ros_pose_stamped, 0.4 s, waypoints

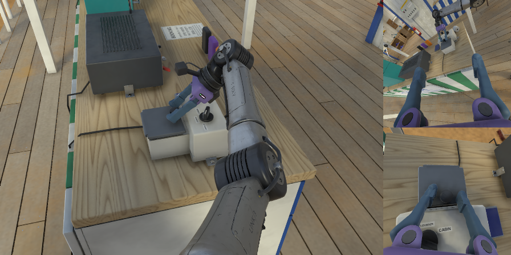R 651 -386 112, 19 65 -73, 96 -28 0, 43. L 481 86 334, 23 -89 -39, -93 -9 -34, 100. Camera -5 -265 623, 73 -19 -65, -25 -97 0
right_pose: {position: {x: 0.6506, y: -0.3857, z: 0.1118}, orientation: {x: -0.745, y: -0.558, z: -0.293, w: 0.220}}
right_gripper: {position: 0.0430}
left_pose: {position: {x: 0.4809, y: 0.0859, z: 0.3338}, orientation: {x: 0.551, y: -0.627, z: 0.492, w: 0.248}}
left_gripper: {position: 0.1000}

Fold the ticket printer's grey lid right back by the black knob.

right_pose: {position: {x: 0.6515, y: -0.3830, z: 0.1082}, orientation: {x: -0.745, y: -0.557, z: -0.293, w: 0.220}}
right_gripper: {position: 0.0030}
